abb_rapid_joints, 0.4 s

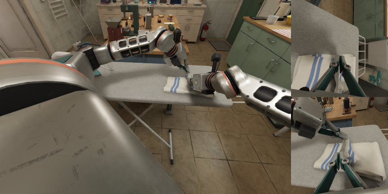R joints 92 -9 -94 71 -136 42 30, 624 309 958, 45 70 -56, 84 -54 0, 2. L joints 66 62 -55 99 -130 70 55, 709 389 940, 63 -23 -74, 43 -68 59, 3. Torso joints 240. Camera 123 63 1329, 46 55 -69, 77 -64 0
T_ROB_R: MoveAbsJ [92.3,-9.3,-94.3,71.3,-136.0,42.5,30.3], vmax, fine, tool0;
T_ROB_R: g_MoveTo 1.8;
T_ROB_L: MoveAbsJ [66.5,62.3,-54.8,99.4,-129.9,69.9,54.6], vmax, fine, tool0;
T_ROB_L: g_MoveTo 2.5;
Set_torso [239.7];

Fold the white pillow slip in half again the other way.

T_ROB_R: MoveAbsJ [91.9,-9.5,-94.3,71.4,-136.7,42.2,30.7], vmax, fine, tool0;
T_ROB_R: g_MoveTo 3.0;
T_ROB_L: MoveAbsJ [65.9,62.8,-54.7,99.6,-129.6,69.4,54.4], vmax, fine, tool0;
T_ROB_L: g_MoveTo 4.0;
